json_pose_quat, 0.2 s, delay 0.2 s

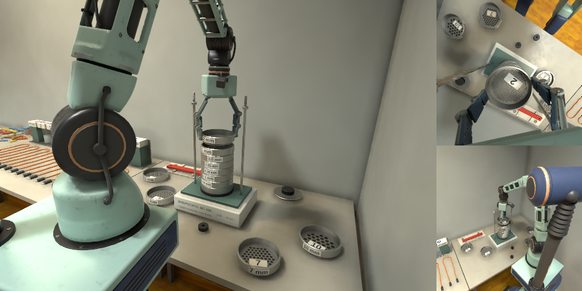R 461 -53 265, 0 1 -100, -63 78 1, 107. Base. Camera -240 -299 465, 90 31 -31, 33 -94 2
{"arm": {"position": [0.461, -0.053, 0.265], "rotation": [0.001, -0.332, 0.943, 0.003], "gripper": 0.107}, "base": [0.000, 0.000, 0.000]}

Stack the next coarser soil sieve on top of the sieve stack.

{"arm": {"position": [0.460, -0.054, 0.262], "rotation": [0.000, -0.332, 0.943, 0.004], "gripper": 0.095}}
